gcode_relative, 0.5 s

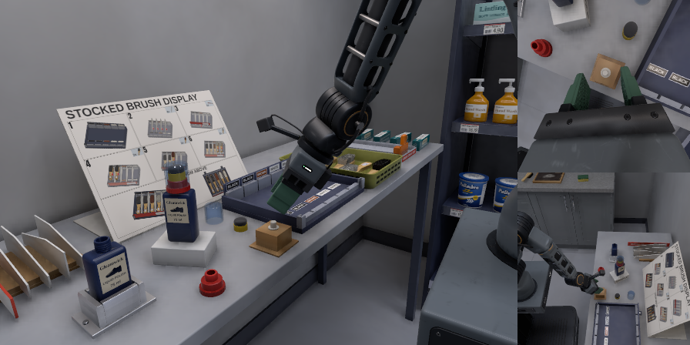R 464 7 100, 51 26 -82, 46 -89 0, 50. Base. Camera 127 526 346, 57 -76 -30, -81 -59 -4

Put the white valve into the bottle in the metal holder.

G91 G1 X2.2 Y3.7 Z-6.9 A-0.1 B0.2 C-0.1 S50.4
